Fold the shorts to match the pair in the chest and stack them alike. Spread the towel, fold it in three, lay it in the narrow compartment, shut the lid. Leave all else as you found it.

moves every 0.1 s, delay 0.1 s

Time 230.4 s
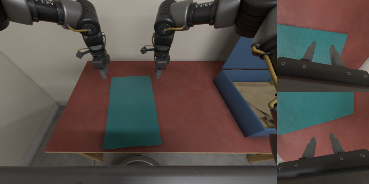C552 R528605365500600500499500600040e573516328 L454605365500600500500500600040e416511323 E500552

B529500500
R500498497 B517500500
hold
hold
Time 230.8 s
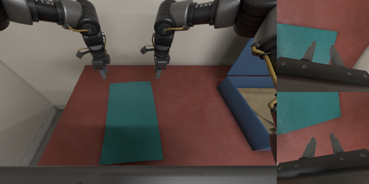C552 R528605365500600500499500600040e573515325 L454605365500600500500500600040e416510321 E500552

hold
hold
hold
hold
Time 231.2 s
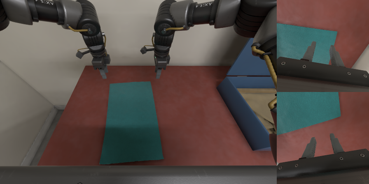C551 R528604365500600501499499600040e573516326 L454604365500600500500500600040e415511322 E500552

hold
hold
R496503505 L502503503
R491507512499499500497 L503508508499499500500
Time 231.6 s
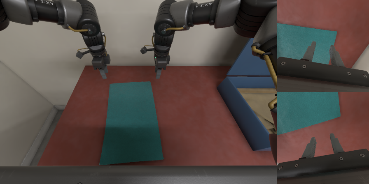C551 R528605365500600500499500600040e572516326 L454604365500600500500500600040e416511322 E500552

R485513519499498500500 L505514513499498500500e511516509
R483517523499497500500 L505517516499497500497e511522511
R483520523499497500500 L505520516499497500500e513525512
R486520522499498500500 L505520516498497500500
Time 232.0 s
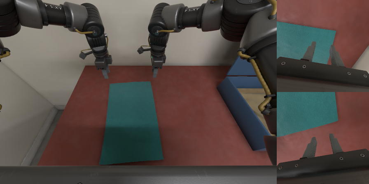C551 R523609372500600499497501600037e561522328 L456609370500600499497501600040e420518325 E500552

R489522520499498500500 L504522515
R492523518499498500500 L503523515499498500500
R495525517498498500500 L501525514499498500500
R496526515 L501526514498498499500e513529508
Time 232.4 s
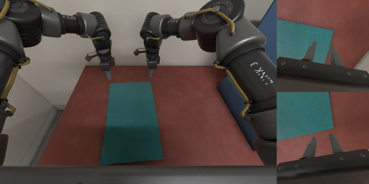C551 R519618380500600497494503600037e549532329 L457618376500600497494503600037e426526329 E500552

R498529514498500500500 L500528513
R499529512 L499529512498500500500
R499525510499500499500 L499525510
R499519506 L500519507499500500500e513523503
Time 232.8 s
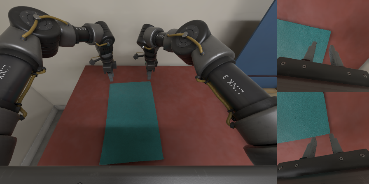C551 R518628384500600494493506600037e539545328 L457628380500600494493506600037e433537331 E500552

R500510503499500500500 L500511503e504516502
R500504501 L499505500500500500500
R500500501500500500500 L499500500
hold
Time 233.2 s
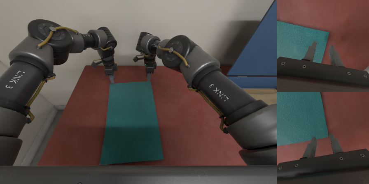C551 R518632386500600493493507600037e536549328 L457632382500600493493507600037e434541332 E500552

hold
hold
R500504500 L500504500
R500508500501500501500 L500508500500500499500
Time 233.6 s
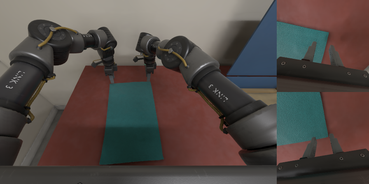C551 R518632386501600493493507600037e536549328 L457633382500600493493507600037e434541332 E500552

R499513500501500502500 L499513500501500499500
R499515500501500502500 L498515500501500498500
R498517500501500502500 L498516500502500498500
R498516500501500502500 L498516500
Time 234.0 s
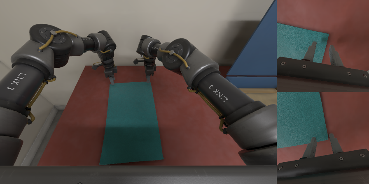C551 R518638386498600494493505600037e538552328 L457638382502600494493506600037e431545332 E500552

R498514500501500502500 L499513500501500499500
R499510500 L499510500501500499500
R500505500 L500506500
R500502500
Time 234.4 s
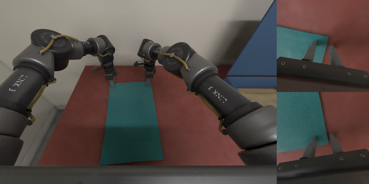C551 R517642386497600495493505600037e538555328 L456642382504600496493504600037e430547332 E500552

hold
hold
hold
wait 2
R500501499 L500501500
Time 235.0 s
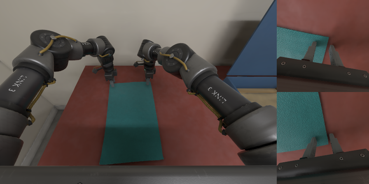C551 R517642386497600495493504600037e538555328 L456642382504600496493504600037e430548332 E500552

R500502499 L500502500
R500503500 L500503499
R500503500 L500503499
R500503500 L500503500
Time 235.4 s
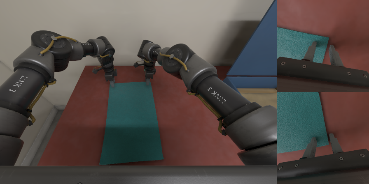C551 R517643386497600495493505600037e538556328 L456643382504600496493504600037e430548332 E500552

R500503500 L500503500
R500504500 L501503500
L500504500
R500504500
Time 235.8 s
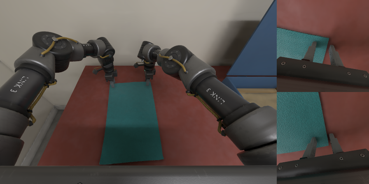C551 R517644386497600495493504600037e538557328 L456644382504600496493504600037e430549332 E500552

hold
hold
hold
R500503500500500500492 L500503500500500500492
hold
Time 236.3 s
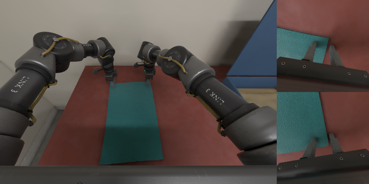C551 R517644386497600495493504600037e537557328 L456644382504600496493504600037e430549333 E500552

hold
L500503501500500500495
R500504501500500500495
hold
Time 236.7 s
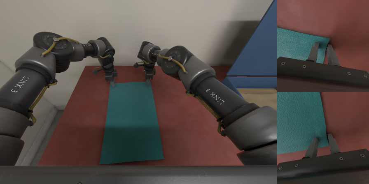C551 R517644386497600495493505600025e537557328 L456644382504600495493505600025e431549333 E500552

R500503501
L500504501
R500504501501500500492 L500504501500500500492
hold
R500504502500500500496 L500504501500500500495
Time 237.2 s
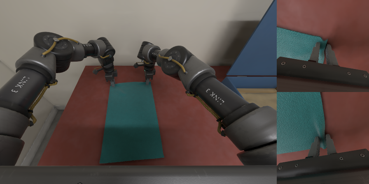C551 R517644386497600495493504600017e538557329 L456644382504600495493505600017e431549333 E500552

R500503502
R500504502500500500500
hold
R500503501500500500495 L499503501501500500495
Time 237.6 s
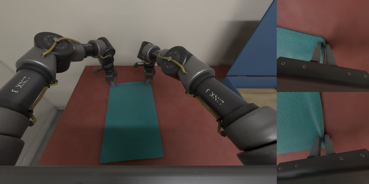C551 R517644386497600495493505600013e537557328 L456644382504600495493505600013e431549333 E500552

R500504501
R500504501500500500497 L499504501500500500497
hold
hold
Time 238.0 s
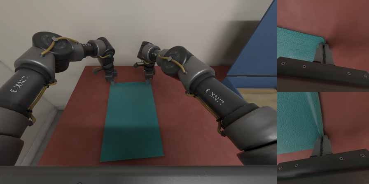C551 R517644386497600495493505600004e537557328 L456644382504600496493505600005e431549333 E500552

hold
R500503501500500500497 L499504501500500500497
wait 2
R501499500502501500500 L499498500502500500500
R501493499504501500500 L499492499504500500500
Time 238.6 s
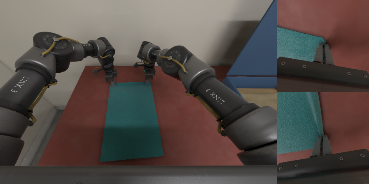C551 R517644386497600495493505600004e538557329 L456644382504600495493505600004e430549333 E500552

R501485497505500500500 L499485497506500501500
R501479494507500500500 L500480494507500501500
R501476492509500501500 L501477492509500501500
R501476491511500501500 L501478491511499501500
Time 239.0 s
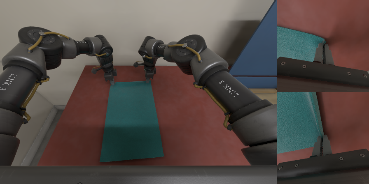C551 R517639384497600503493497600004e551546331 L456638380503600503493497600004e421542331 E500552

R501478490512500501500 L502479489512500501500
R502480488513500501500 L503480488513500500500
R503481486513500501500 L503481485513500500500
R504482484512500501500 L504483484512500500500
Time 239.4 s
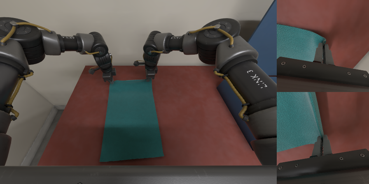C551 R518631380496598518494481598004e566537332 L457630376502598519493481598004e411536328 E500552

R504486485510500501500 L504486485510500501500
R503491488508500501500 L504490489507500501500
R502496493 L502495494504500501500
L501498498502500500500
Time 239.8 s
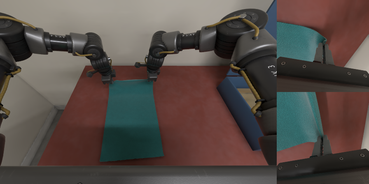C551 R519626375494595530494469595004e573534331 L458626371501595530493470595004e408533327 E500552

hold
R500500501
hold
hold
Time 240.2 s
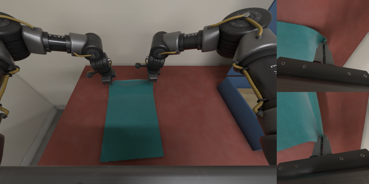C551 R519625375494595530494469595004e573534331 L459625371502595531493469595004e407533326 E500552

hold
L500501500
hold
R500500499501500500500
hold
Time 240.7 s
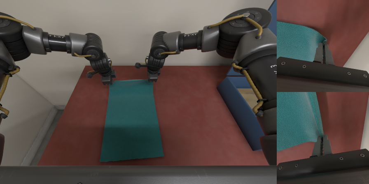C551 R519625375494595530494469595004e573534331 L459626371502595531493469595004e407533327 E500552

hold
hold
B497500500
B487500500
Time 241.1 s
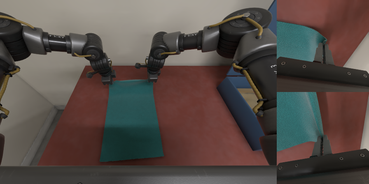C551 R519626375494595531494469595004e573534331 L459626370502595531493469595004e407533326 E500552

R500499500 B472500500
B457500500
B446500500
B439500500
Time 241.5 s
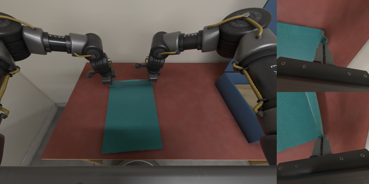C552 R519626374494595530494469595004e573533329 L459626370502595531493470595004e407533325 E500552

B437500500
B438500500
B444500500
B454500500
